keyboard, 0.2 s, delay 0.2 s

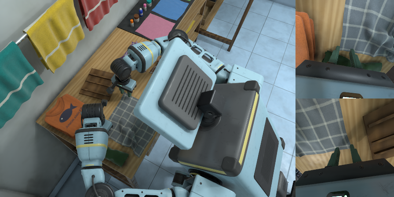R -128 980 568, 0 100 0, -88 0 47, 33. L -226 978 362, -1 100 1, 88 1 -48, 32. Base. Camera 1811, -1 88 48, 100 2 0

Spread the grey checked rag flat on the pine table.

R> d1 f4 s1 L> d2 f4 s2
